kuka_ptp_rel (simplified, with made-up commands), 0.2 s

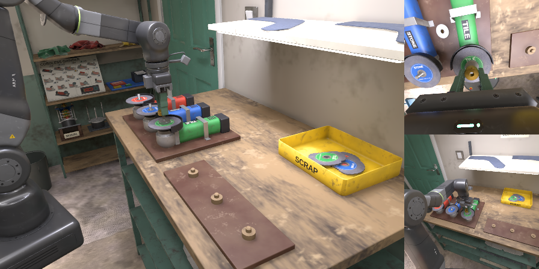R joints 7 23 84 0 73 -164, 500 -119 140, 0 0 -100, -39 -92 0, 30. Torso joints 360. Base. Camera -54 -884 474, 62 67 -42, 71 -70 -7

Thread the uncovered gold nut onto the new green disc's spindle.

PTP_REL {A1 1.42, A2 -0.04, A3 0.06, A4 2.75, A5 -0.65, A6 -2.23}
GRIP(0.0)
